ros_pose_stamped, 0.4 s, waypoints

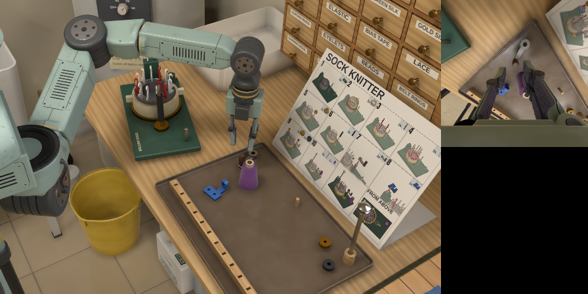R 732 54 100, -1 0 -100, 78 -63 -1, 32. Base. Camera 195 -811 1016, 35 64 -68, 88 -47 2
pose: {position: {x: 0.7324, y: 0.0543, z: 0.1005}, orientation: {x: -0.903, y: -0.430, z: 0.003, w: 0.002}}
gripper: {position: 0.0325}
base: {forward: 0.0000, left: 0.0000, turn_left: 0.000}

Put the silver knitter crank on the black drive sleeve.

pose: {position: {x: 0.7331, y: 0.0522, z: 0.0351}, orientation: {x: -0.898, y: -0.441, z: 0.002, w: 0.000}}
